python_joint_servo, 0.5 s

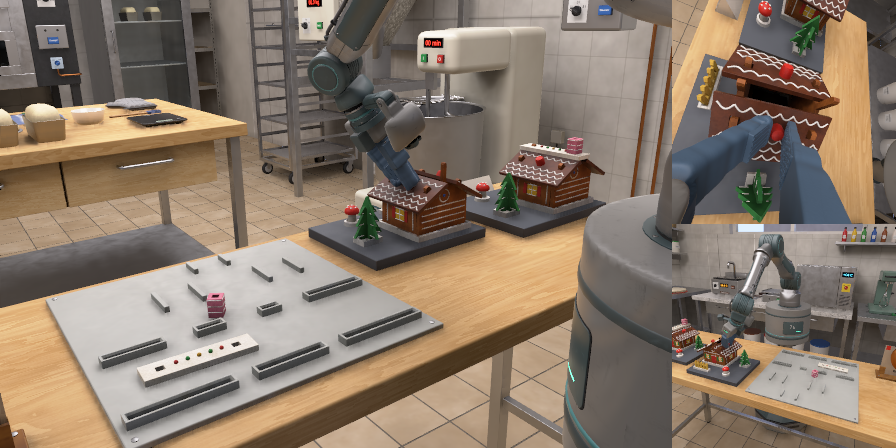R joints 32 56 79 -32 64 -66, 474 -421 945, -45 -29 -85, -75 63 19, 16. Torso joints 277. Base. Camera 185 632 1236, 36 -87 -33, -93 -37 -3
arm.servo_j([0.563, 0.984, 1.371, -0.566, 1.118, -1.144])
arm.gripper.move(0.016)
torso.move(0.277)
base.move(0.000, 0.000, 0.000)

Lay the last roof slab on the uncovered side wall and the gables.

arm.servo_j([0.563, 0.984, 1.369, -0.564, 1.121, -1.147])
arm.gripper.move(0.031)
